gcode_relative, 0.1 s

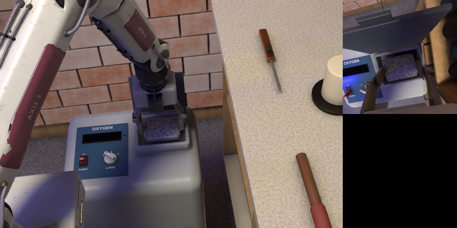R 313 434 705, 1 8 -100, 100 -3 0, 89. Camera 357 -387 1704, -1 65 -76, 99 -8 -8

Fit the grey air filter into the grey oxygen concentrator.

G91 G1 X-0.1 Y0.2 Z-3.6 A0.0 B0.0 C0.0 S85.9
